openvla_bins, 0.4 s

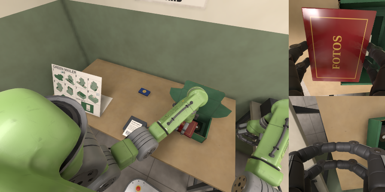R 500 213 630, 0 64 77, -82 -44 37, 0, tips 18 -6 127, 18 5 127, -18 6 127, -18 -6 127. L 229 164 750, -1 64 77, 56 -63 54, 104, tips 18 61 148, 18 -59 147, -18 -60 147, -18 60 147. Base. Camera 815, 0 -64 -77

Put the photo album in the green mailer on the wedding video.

128 128 128 128 128 128 0 128 116 136 128 144 142 128 144 141 128 113 141 163 110 147 128 119 118 180 128 128 128 128 128 128 128 128 128 128 128 128 128 128 128
